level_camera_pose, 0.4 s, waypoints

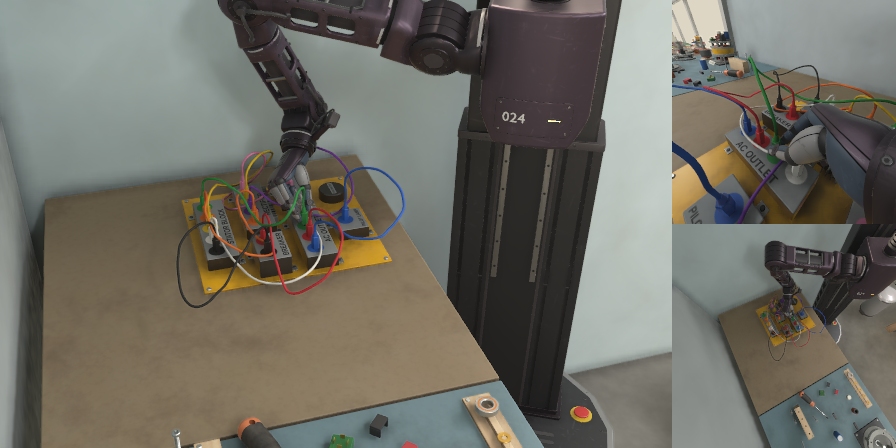R -64 780 1232, 38 77 -52, -77 -5 -64, 0, tips 19 34 105, 13 52 107, 5 38 53, -8 36 47, -18 35 43. Base. Camera 829, -1 55 84, 100 1 0
R484695558538577448423495436000t500500500i500500500m500500500r500500500l500500500 B500500500

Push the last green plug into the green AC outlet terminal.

R484692558538576448423495436000t495515494i504476492r500499500
